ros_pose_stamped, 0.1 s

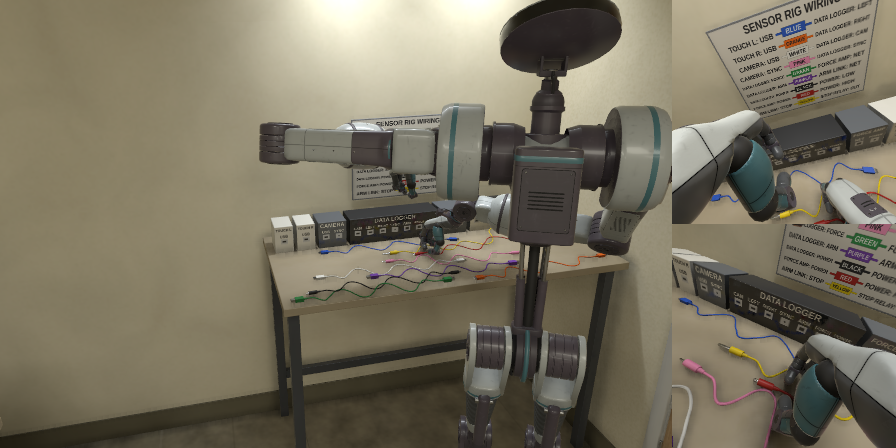R 529 305 7, -15 22 -96, 83 56 0, 9, tips 24 37 133, 26 79 135, 9 54 93. L 532 386 217, 16 -20 -97, -78 -63 0, 11, tips 24 -36 134, 26 -81 135, 8 -54 93. Base. Camera -1293 136 817, 90 26 -36, 27 -96 -2
right_pose: {position: {x: 0.5293, y: 0.3051, z: 0.0069}, orientation: {x: -0.465, y: -0.875, z: -0.062, w: 0.118}}
right_gripper: {position: 0.0090}
right_thumb: {thumb_x: 0.0243, thumb_y: 0.0373, thumb_z: 0.1330}
right_index: {index_x: 0.0262, index_y: 0.0790, index_z: 0.1352}
right_middle: {middle_x: 0.0086, middle_y: 0.0544, middle_z: 0.0929}
left_pose: {position: {x: 0.5318, y: 0.3857, z: 0.2174}, orientation: {x: 0.895, y: -0.427, z: 0.116, w: 0.054}}
left_gripper: {position: 0.0112}
left_thumb: {thumb_x: 0.0244, thumb_y: -0.0360, thumb_z: 0.1336}
left_index: {index_x: 0.0258, index_y: -0.0806, index_z: 0.1353}
left_middle: {middle_x: 0.0083, middle_y: -0.0545, middle_z: 0.0931}
base: {forward: 0.0000, left: 0.0000, turn_left: 0.000}

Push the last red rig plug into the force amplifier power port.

right_pose: {position: {x: 0.5293, y: 0.3051, z: 0.0019}, orientation: {x: -0.465, y: -0.875, z: -0.062, w: 0.118}}
right_gripper: {position: 0.0084}
right_thumb: {thumb_x: 0.0247, thumb_y: 0.0378, thumb_z: 0.1327}
right_index: {index_x: 0.0260, index_y: 0.0792, index_z: 0.1351}
right_middle: {middle_x: 0.0086, middle_y: 0.0544, middle_z: 0.0931}
left_pose: {position: {x: 0.5318, y: 0.3858, z: 0.2172}, orientation: {x: 0.895, y: -0.427, z: 0.116, w: 0.054}}
left_thumb: {thumb_x: 0.0241, thumb_y: -0.0352, thumb_z: 0.1336}
left_index: {index_x: 0.0262, index_y: -0.0809, index_z: 0.1353}
left_middle: {middle_x: 0.0081, middle_y: -0.0539, middle_z: 0.0932}
base: {forward: -0.0001, left: 0.0000, turn_left: 0.000}
